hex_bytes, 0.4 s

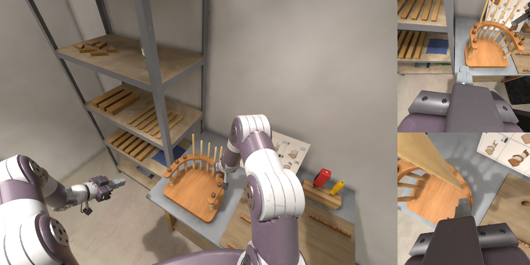R 119 775 533, -4 90 43, 100 0 8, 0. L -341 704 422, 53 57 63, 75 3 -66, 0. Base. Camera 1778, 0 69 73, 100 0 0

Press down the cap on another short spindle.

7817F78B17FA8067FDFFF7FD8047F4800800800FEF800800800
